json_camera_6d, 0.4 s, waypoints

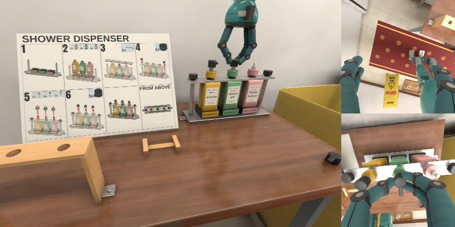R 195 -169 483, 0 89 46, 99 -7 14, 12, tips 0 -14 144, 12 15 145, -12 16 146. L -445 -53 -88, 0 89 45, 89 -21 40, 126, tips 0 75 145, 12 -74 147, -12 -74 147. Base. Head -27 27. Camera 264, 0 -89 -45
{"right": {"position": [0.195, -0.169, 0.483], "rotation": [-0.151, -0.457, 0.876, 0.988, -0.067, 0.136], "gripper": 0.012, "thumb": [0.000, -0.014, 0.144], "index": [0.012, 0.015, 0.145], "middle": [-0.012, 0.016, 0.146]}, "left": {"position": [-0.445, -0.053, -0.088], "rotation": [-0.454, -0.404, 0.794, 0.891, -0.208, 0.404], "gripper": 0.126, "thumb": [0.000, 0.075, 0.145], "index": [0.012, -0.074, 0.147], "middle": [-0.012, -0.074, 0.147]}, "base": [0.000, 0.000, 0.000], "head": [-0.471, 0.472]}

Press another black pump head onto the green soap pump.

{"right": {"position": [0.195, -0.171, 0.481], "rotation": [-0.152, -0.458, 0.876, 0.988, -0.064, 0.138], "gripper": 0.000, "thumb": [0.000, 0.007, 0.134], "index": [0.012, -0.001, 0.139], "middle": [-0.012, -0.001, 0.139]}, "left": {"position": [-0.445, -0.054, -0.088], "rotation": [-0.454, -0.405, 0.794, 0.891, -0.207, 0.404], "gripper": 0.126, "thumb": [0.000, 0.075, 0.145], "index": [0.012, -0.074, 0.147], "middle": [-0.012, -0.074, 0.147]}, "base": [0.000, 0.000, 0.000], "head": [-0.471, 0.472]}
